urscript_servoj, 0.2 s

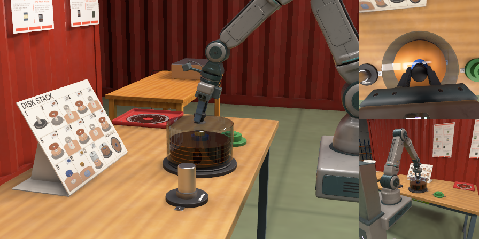R joints -2 20 -1 115 1 30 0, 557 16 168, 26 1 -96, 2 -100 -1, 39. Torso joints 569. Base. Camera 149 1524 547, 29 -93 -24, -95 -30 0
servoj([-0.0388, 0.3438, -0.0103, 2.0122, 0.0154, 0.5195, -0.0067])
rq_move(165)
set_torso([0.569])
set_base([0.000, 0.000, 0.0000])

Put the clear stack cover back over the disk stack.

servoj([-0.0374, 0.3698, -0.0094, 2.0272, 0.0167, 0.4801, -0.0085])
rq_move(254)
set_base([0.000, 0.000, -0.0001])
